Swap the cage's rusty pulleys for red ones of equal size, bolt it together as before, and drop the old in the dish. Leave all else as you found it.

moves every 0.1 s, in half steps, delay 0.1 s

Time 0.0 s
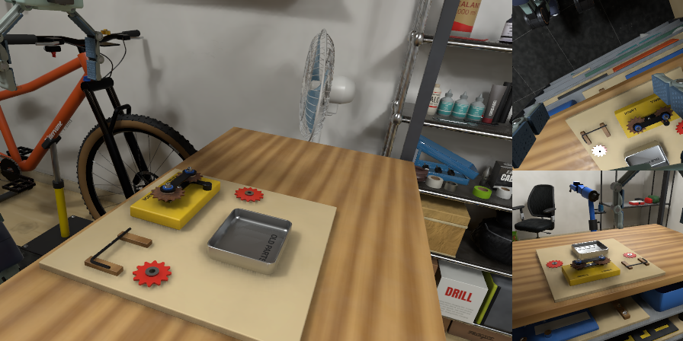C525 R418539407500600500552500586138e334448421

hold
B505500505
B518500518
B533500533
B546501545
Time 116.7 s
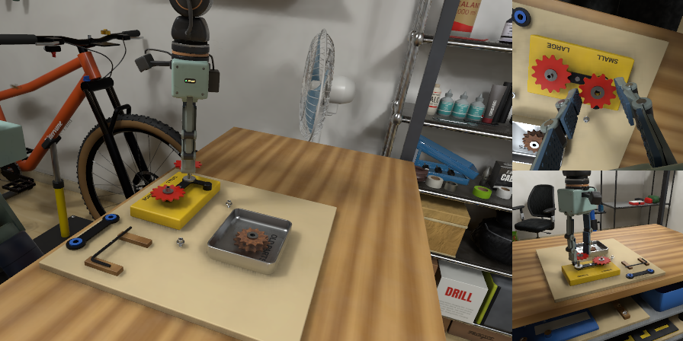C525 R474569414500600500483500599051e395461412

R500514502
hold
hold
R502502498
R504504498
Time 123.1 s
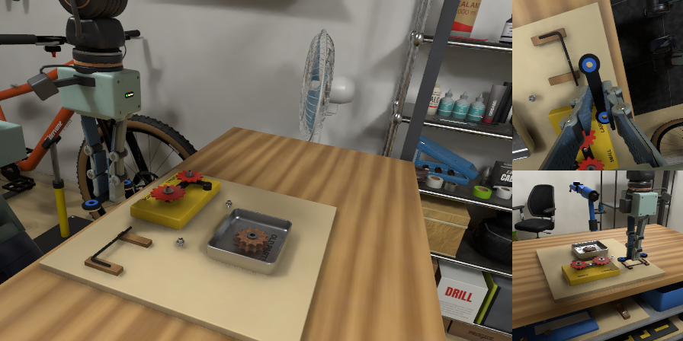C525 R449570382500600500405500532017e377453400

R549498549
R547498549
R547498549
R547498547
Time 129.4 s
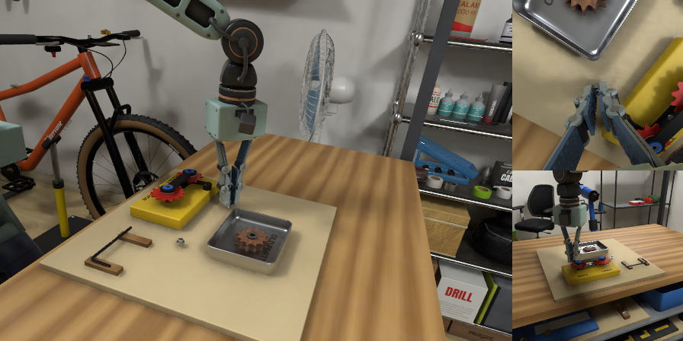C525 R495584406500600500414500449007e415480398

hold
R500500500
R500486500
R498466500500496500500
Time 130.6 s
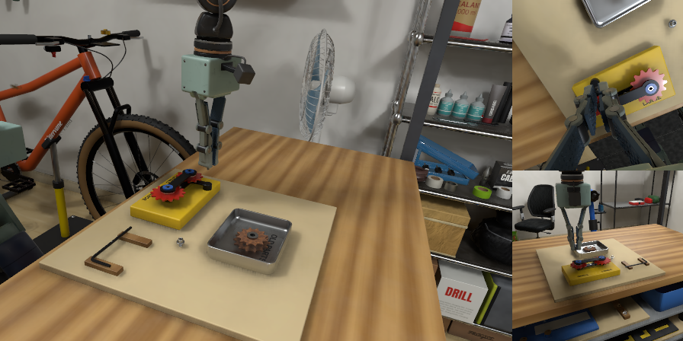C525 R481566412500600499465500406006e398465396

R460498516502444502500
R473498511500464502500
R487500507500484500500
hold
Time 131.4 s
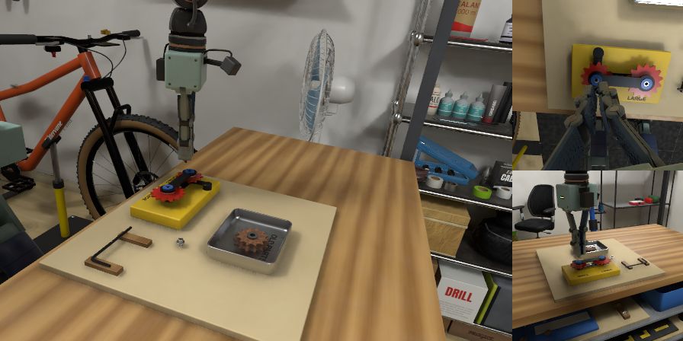C525 R473566415500600500501500400006e394463394

R510522499
R506516501
R502510500
R502506500
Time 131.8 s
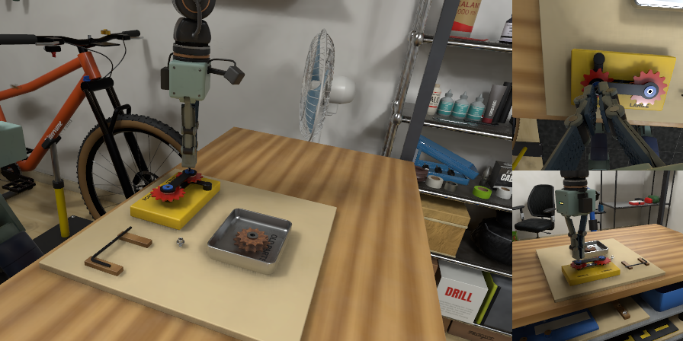C525 R474570415500600500501500400006e397464394

R500506500
R500506500
hold
hold
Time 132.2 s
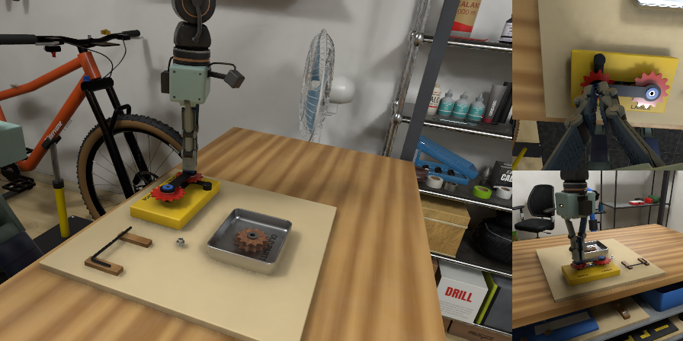C525 R474571415500600500501500400006e397465394

R500504500500524500500
R500504500500554500500
R500504500500584500500
R500504500500606500500
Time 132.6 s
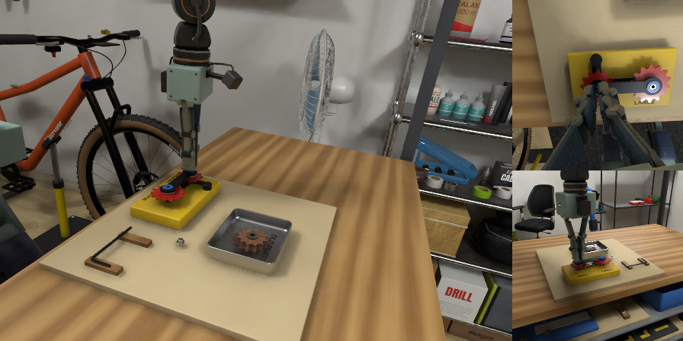C525 R474571415500600500474500403006e397464396

R500504500500616500500
R500502500500618500500
R500502500500620500500
R500502500500620500500
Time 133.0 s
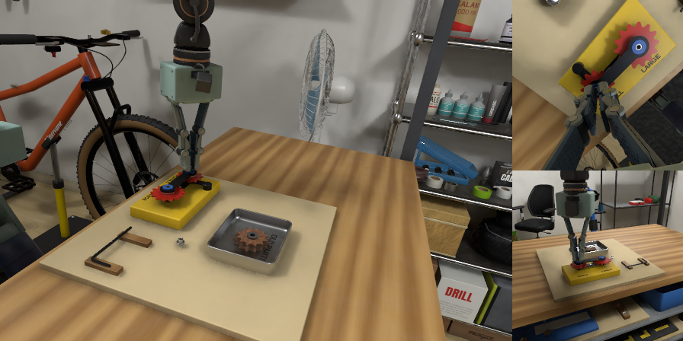C525 R474571415500600500415500447006e397463401

R500502500500620500500
R500502500500618500500
R500502500500618500500
R500502500500618500500
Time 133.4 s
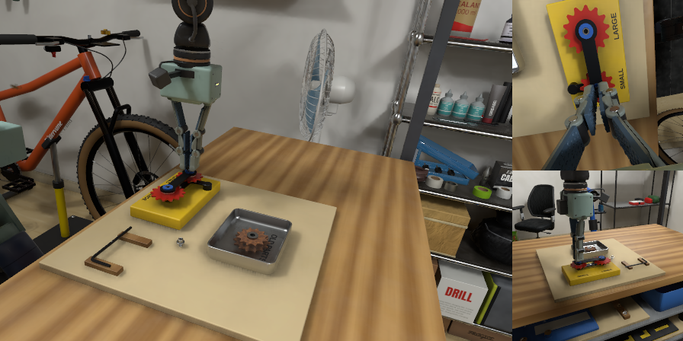C525 R474571415500600500406500535006e396462407

R500502500500616500500
R500502500500618500500
R500502500500618500500
R500502500500618500500
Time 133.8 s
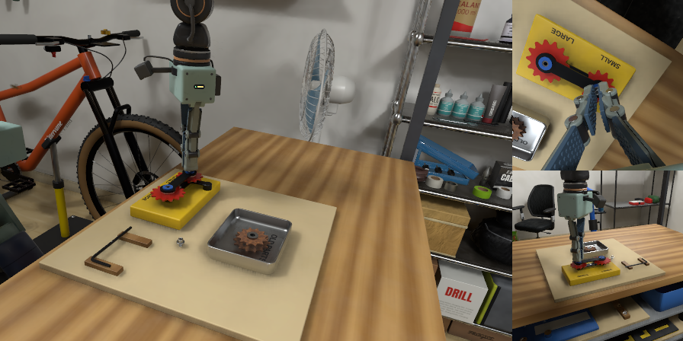C525 R474572415500600500468500595006e396462412

R500502500500618500500e501500532
R500502500500618500500
R500502500500618500500
R500502500500618500500
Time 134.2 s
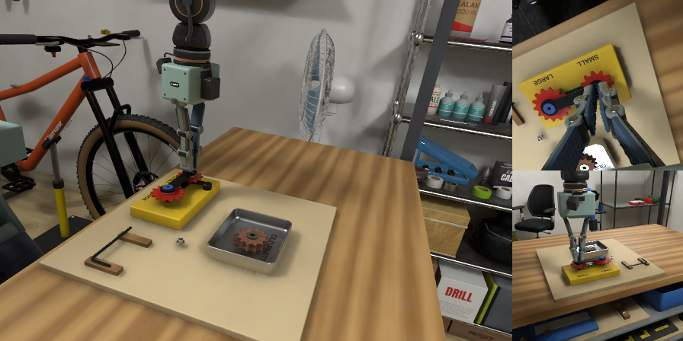C525 R474572415500600500554500584006e396462418

R500502500500618500500
R500502500500620500500
R500502500500618500500
R500502500500616500500
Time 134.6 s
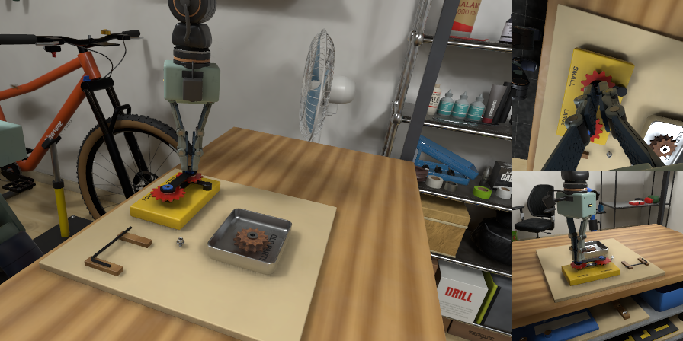C525 R474572415500600501600500509006e396462424

R500502500500618500500
R500502500500618500500
R500502500500618500500
R500502500500612500500
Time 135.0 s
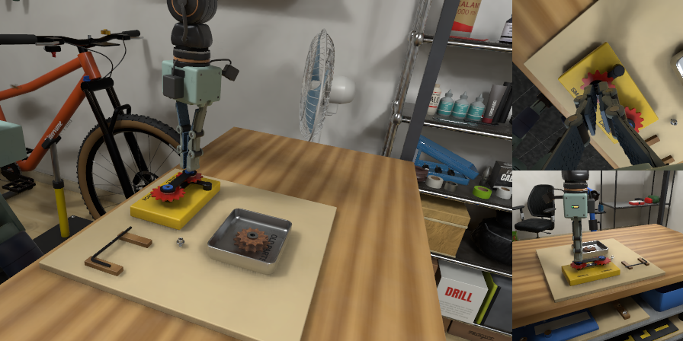C525 R474572415500600501561500421006e397464431

R500502500500592500500
R500502500500568500500
R500502500500536500500
hold
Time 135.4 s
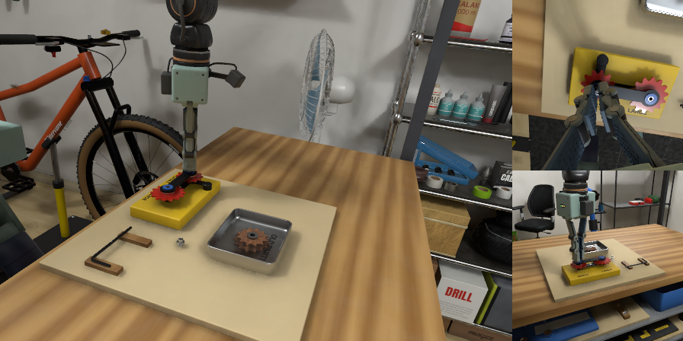C525 R474572415500600500507500400006e397465435

hold
R500500500500474500510
R500498500500446500507
R500498500498416500500
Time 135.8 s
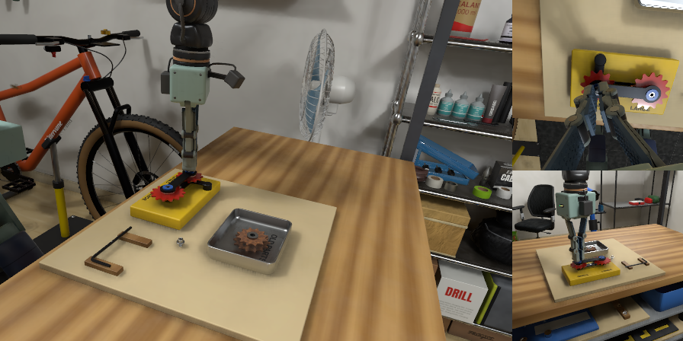C525 R474572415500600500508500400007e397465435

R502500500498392500500
R502498500500382500500
R500498498500382502500
R500500500500384500500
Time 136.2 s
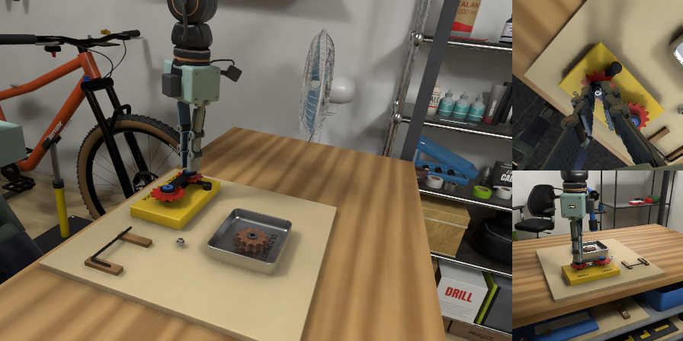C525 R474571415500600500581500441013e397463428

R500500500500382500500
R500500500500382500500e500496480
R500500500500382502500
R500500500500382502500
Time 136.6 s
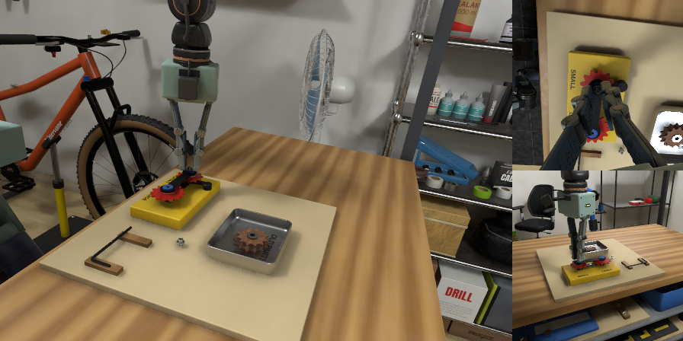C525 R474571415500600500599500516013e396462424

R500500498500384500500
R500500500500382500500
R500500500500382500500
R500500500500384500500
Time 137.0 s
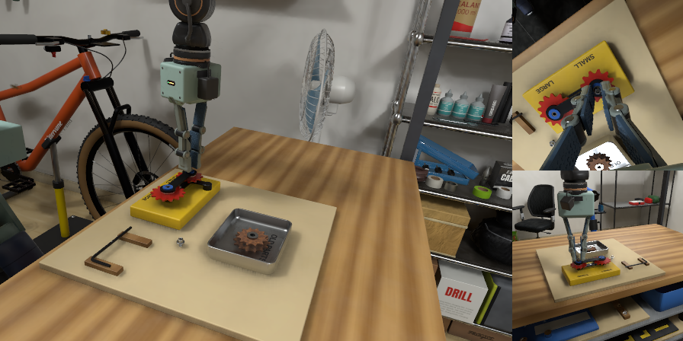C525 R474571415500600500549500587013e396461418

R500500500500384502500
R500500500500382502500
R500502500500382500500
R498500500500382500500
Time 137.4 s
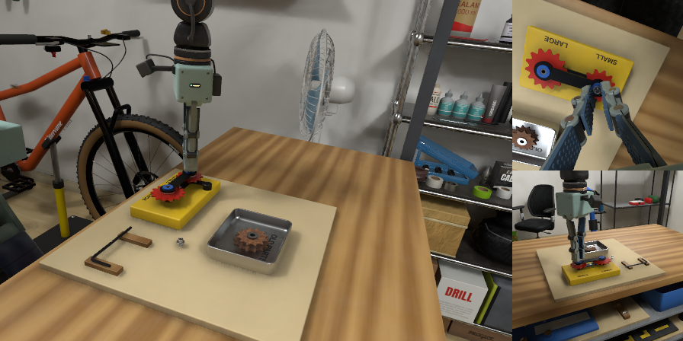C525 R475571415500600500452500588013e396461411

R500500500500382500500
R500500500500384502500
R500500500500382502500
R500500500500382500500
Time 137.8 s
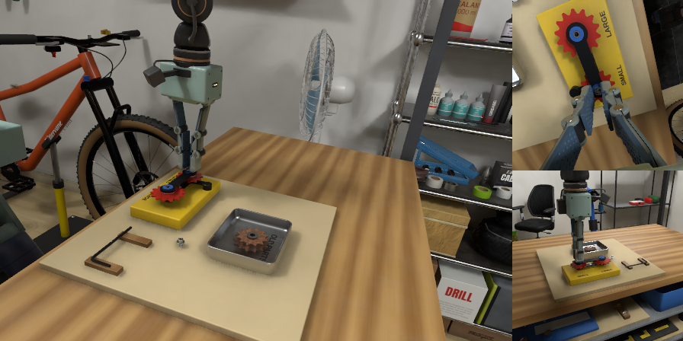C525 R474571415500600500404500529013e396462407

R500500500500384500500
R500500500500384500500
R500502500500384500500
R500502500500382500500
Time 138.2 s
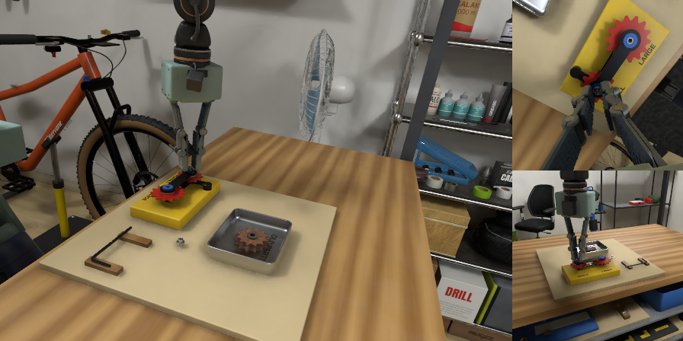C525 R475571415500600500417500444013e397463401

R500502500500386500500
R500502500500408502500
R500502500500432502487e503506490
R502500500500462500500
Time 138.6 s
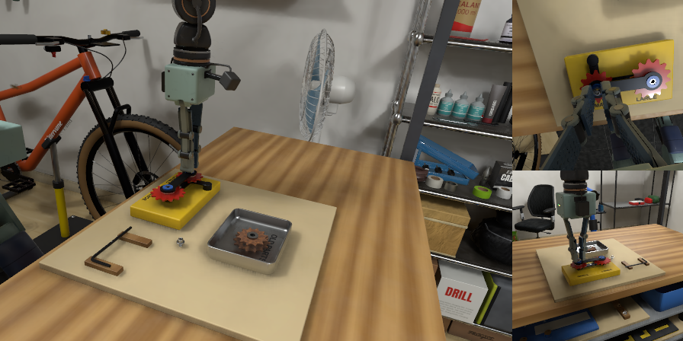C525 R474572415500600500490500400013e398465394

R500500500500492500500
R500502500500524500500
R500502500500552500500
R500502500500582500500
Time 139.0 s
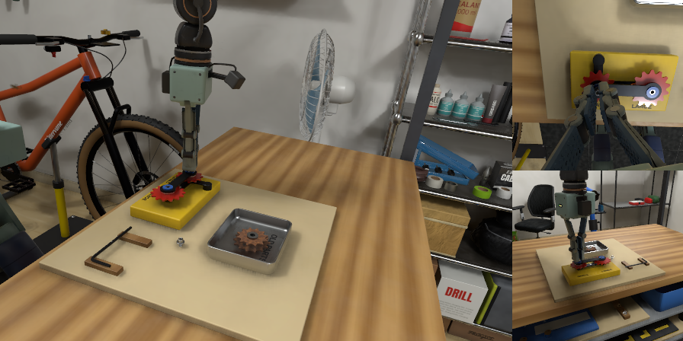C525 R475571415500600500494500400007e398464395

R500502500500606500500
R500502500500614498500
R500502500500616498500
R500502500500618500500
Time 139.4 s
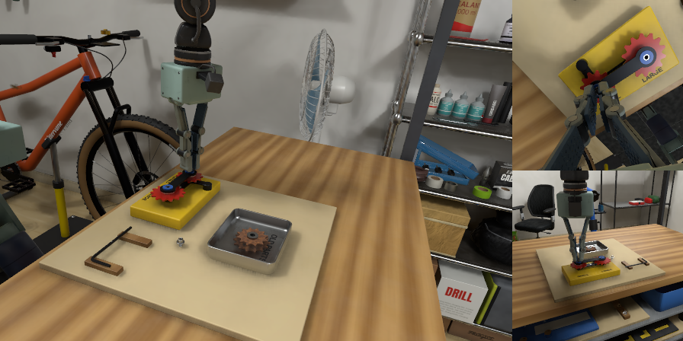C525 R474572415500600500421500439006e397463401

R500502500500618500500
R500502500500616500500
R500502500500616500500
R502502500500618500500
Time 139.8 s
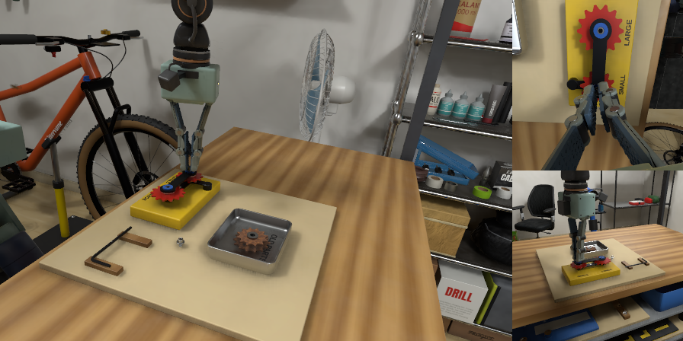C525 R474572415500600500401500513006e396462406

R502502500500618500500
R502502500500616500500
R502502500500616500500
R502502500500618500500
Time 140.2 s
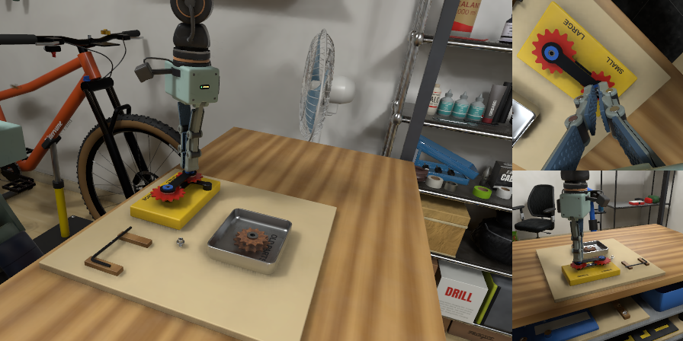C525 R474572415500600500448500586006e396461411

R502502500500618500500
R502502500500618500500
R502502500500618500500
R502502498500618498500
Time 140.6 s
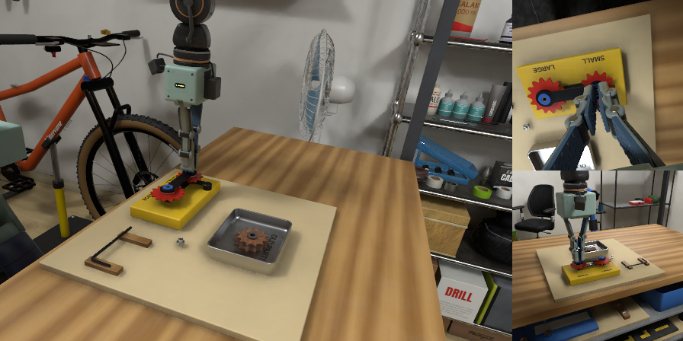C525 R474572415499600500535500594006e396462417

R502502498500618498500
R502502498500616500500
R502502498498616500500e502506534
R500502498498618500500
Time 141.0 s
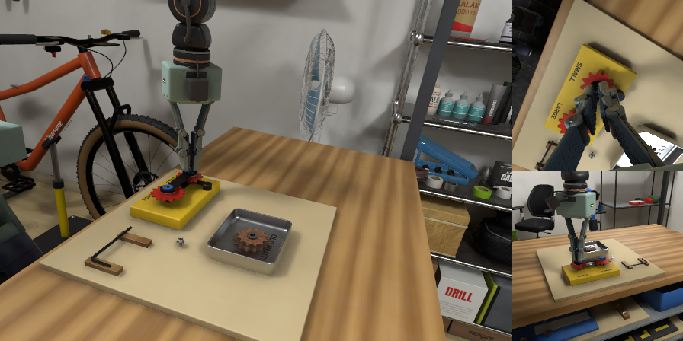C525 R474572415500600501598500521006e397462424

R500502498500618500500
R500502498500616500500
R500502498498616500500
R500502498498618500500
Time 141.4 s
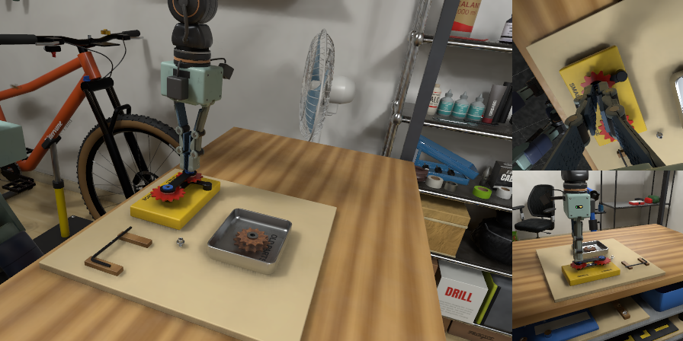C525 R474572415500600500577500436006e397464430

R500502498500614500500
R500502500500592500500
R500502500498566500500
R500502500498534500500
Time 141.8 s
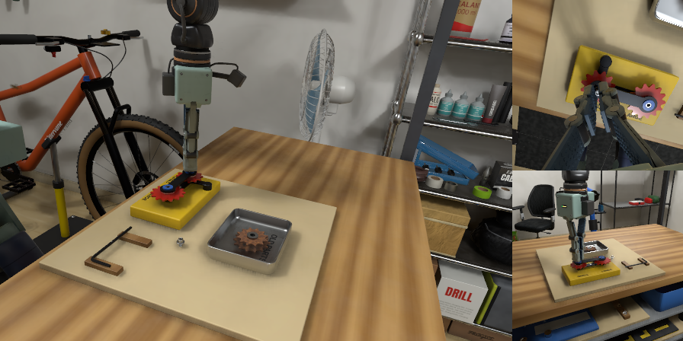C525 R474572415500600500512500401006e397466436

R500502500500512500500
hold
hold
R500500500500474500510
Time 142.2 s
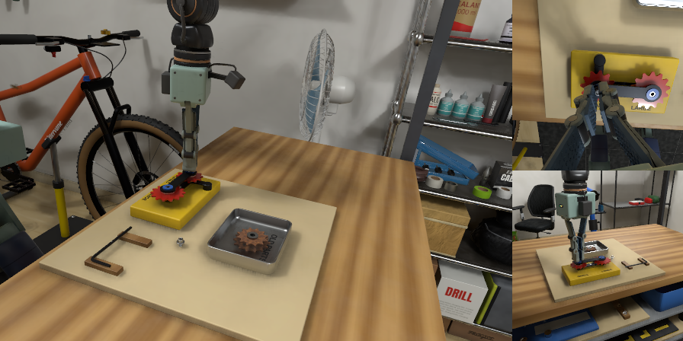C525 R475572415500600500501500400006e397466436

R500498500500444500507
R500498500500416500500
R500500500500394500500
R500500500500384500500
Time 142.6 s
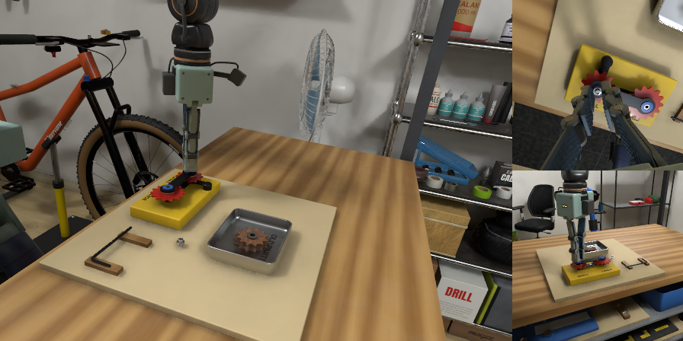C525 R474572415500600500538500408013e397465433

R500498500500382500500
R500500500500382500500
R500500500500382500500
R500500500500384500500
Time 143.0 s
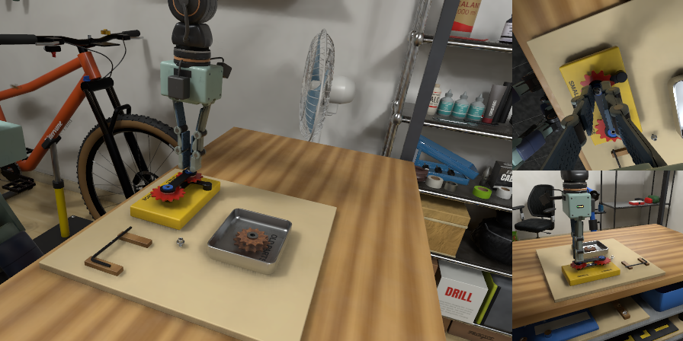C525 R474572415500600500599500483013e396462425

R500500500500384500500
R500500500500384502500
R500500500500382502500
R502500500500382500500e500498482
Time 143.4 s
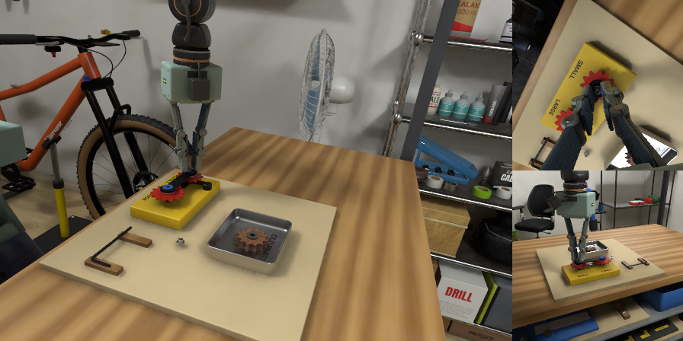C525 R474572415500600500582500557013e396462420

R500500500500382500500
R500500500500384500500
R500500500500384500500
R500500500500384502500
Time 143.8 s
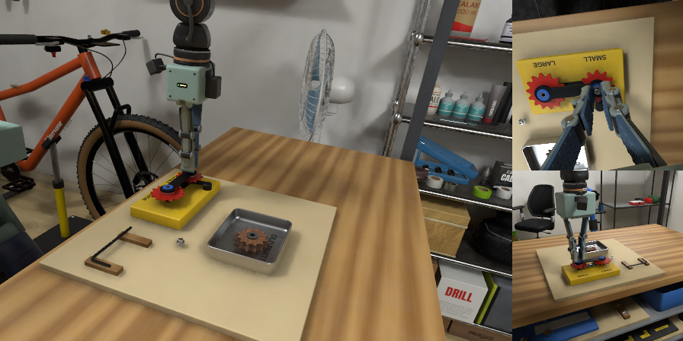C525 R475572415500600500496500600013e396461414

R500500500500382502500
R500500500500382500500
R498500500500384500500
R500500500500384500500
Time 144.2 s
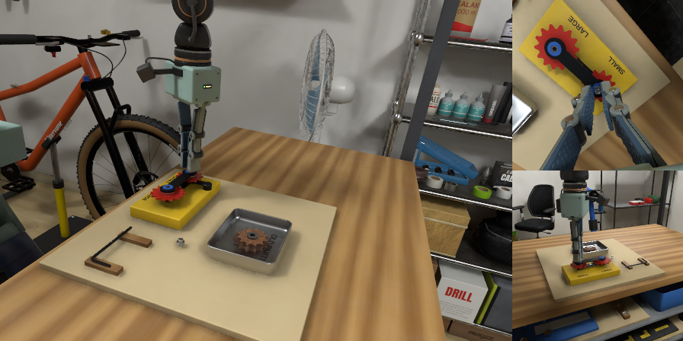C525 R475572415500600500426500567013e396461410

R500502500500382500500
R500500500500382500500
R500500500500384500500
R500500500500382500500
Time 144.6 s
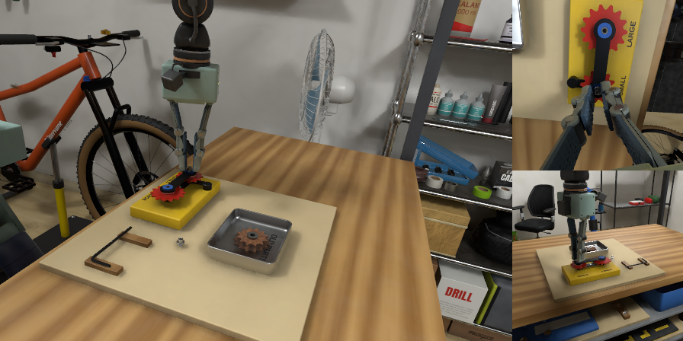C525 R474572415500600500401500485013e396462404

R500500500500382502500
R500502500500384502500
R500502500500388500500
R500502500500408500500
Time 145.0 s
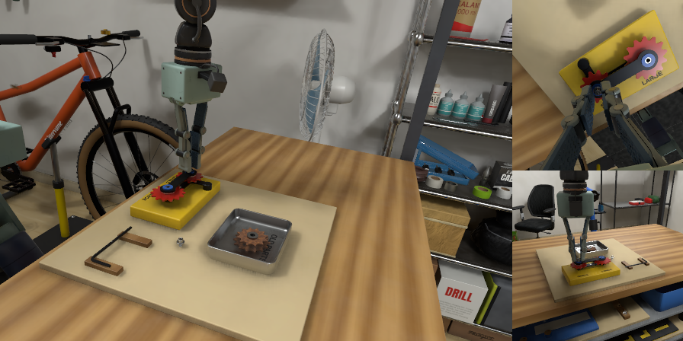C525 R475572415499600500460500408013e397464396

R500502500500434500487
R500502500500462500500
R498500500500490500500
R500500500500524500500
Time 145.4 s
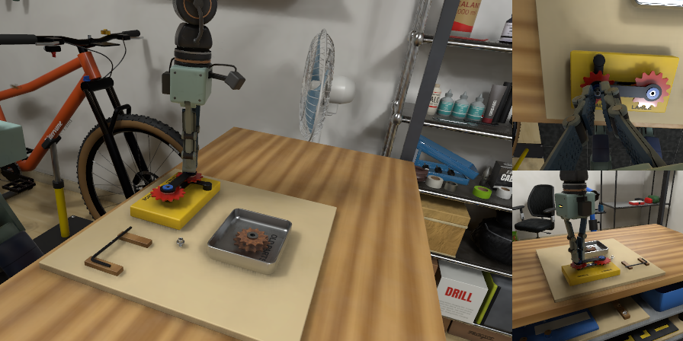C525 R475572415500600500501500400008e398465394

R500500500500552500500
R500500500500584500500
R500500500500606500500
R500500500500616498500
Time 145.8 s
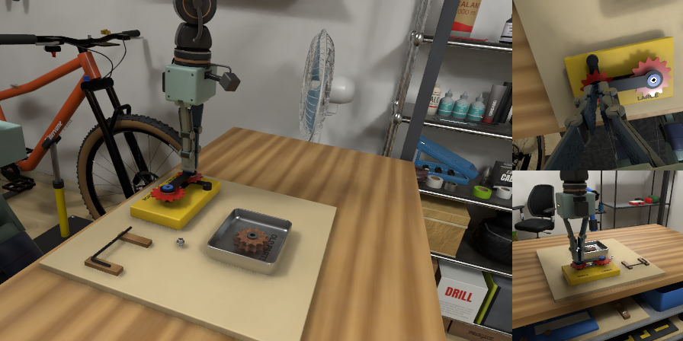C525 R475572415500600500455500411006e397464398

R500500500500618498500e496492536
R500500500500618500500
R500500500500618500500
R500500500500618500500
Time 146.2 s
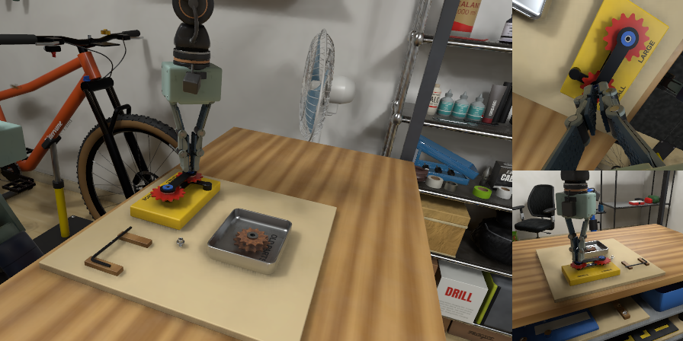C525 R474572415500600500405500469006e397462403

R502500500500618500500
R502500500500616500500
R502500500500618500500
R502500500500618500500
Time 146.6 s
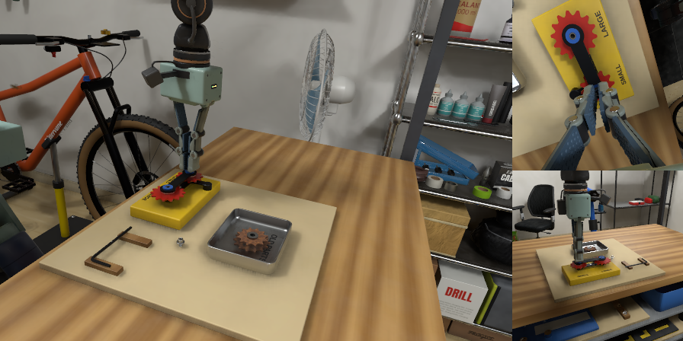C525 R474572415500600500416500554006e396462409

R502500500500618500500
R502500500500618498500
R502500500500618498500
R502500500500616500500
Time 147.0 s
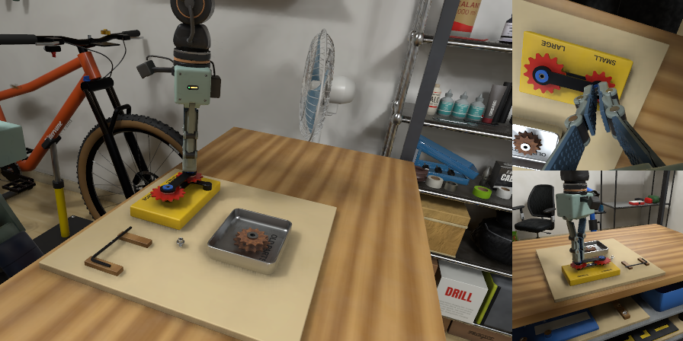C525 R474572415500600500502500600006e396462415

R502500500500618500500
R502500498500618498500
R502500498500618498500
R502500498500616500500
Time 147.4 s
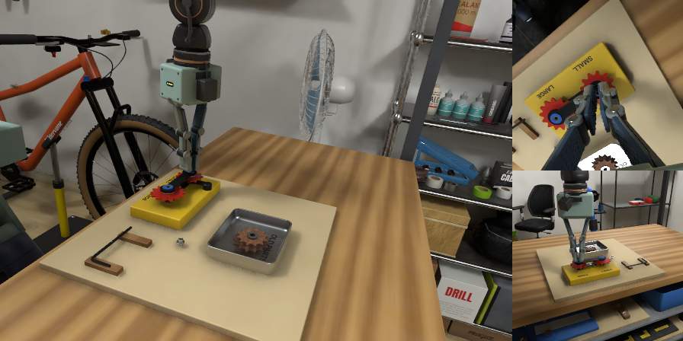C525 R474572415500600500572500569006e396462419

R502500498498618500500e502506534
R502500498498618500500
R500500498500618500500
R500500498500616498500
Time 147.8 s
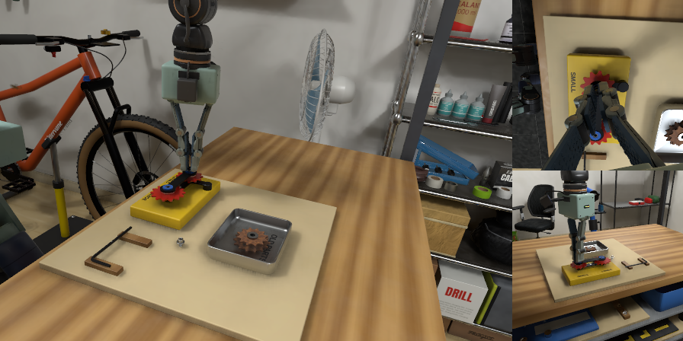C525 R474572415499600500599501487006e397463426

R500500498498618500500
R500502498498618500500
R500502498500614500500
R500500500500592500500
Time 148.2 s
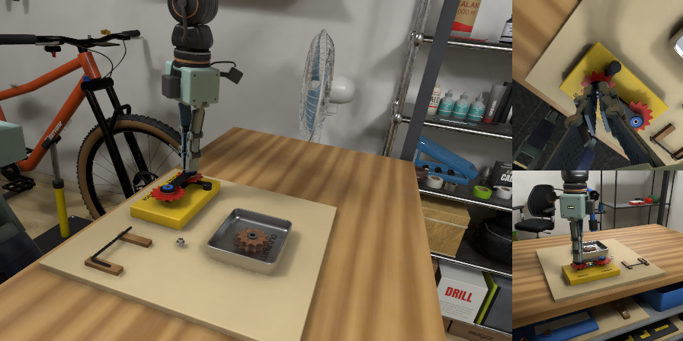C525 R474572415500600500552500415006e397465432

R500500500498566500500
R500500500498536500500
hold
R500500500500502500500
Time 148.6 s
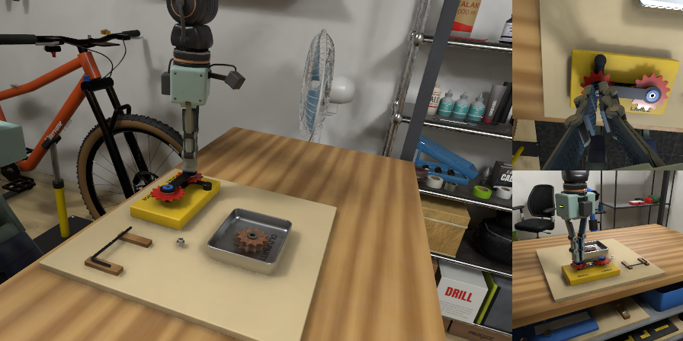C525 R474572415500600500502500400006e397466436

hold
R500500500500496500510
R500498500500474500507
R500498500500448502500
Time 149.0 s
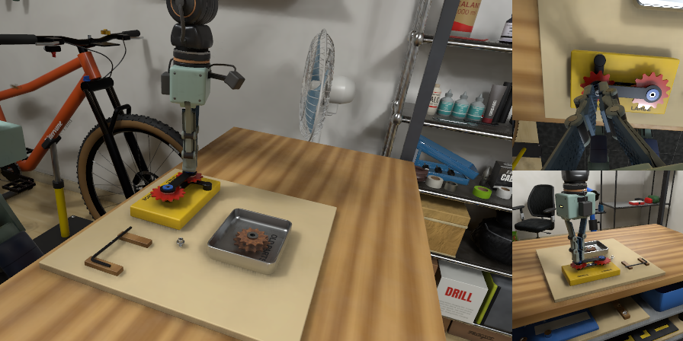C525 R474572415500600500502500400008e397466436

R500500498500418502500
R500500500500394500500
R500500500500384500500
R500500500500384500500
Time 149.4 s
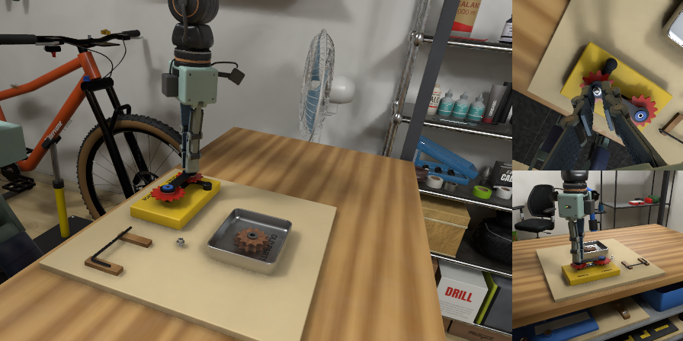C525 R475572415500600500566500425013e397464430

R500500500500382500500
R500500500500382500500
R500500500500382500500
R500500500500384502500
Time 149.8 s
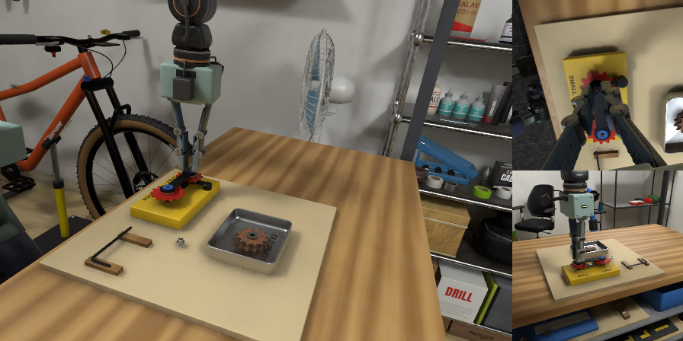C525 R475572415500600500600500505013e396462423

R500500500500384502500e500498480
R500500500500382500500
R500500500500382500500
R500498500500382500500
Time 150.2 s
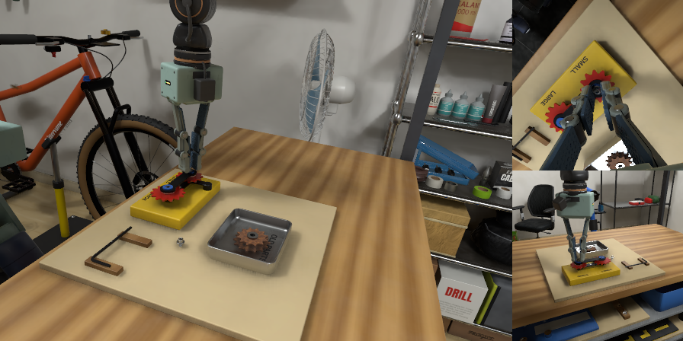C525 R475572415500600500567500574013e396462420

R500500500500382502500
R500500500500384502500
R500500500500384500500
R500500500500382500500
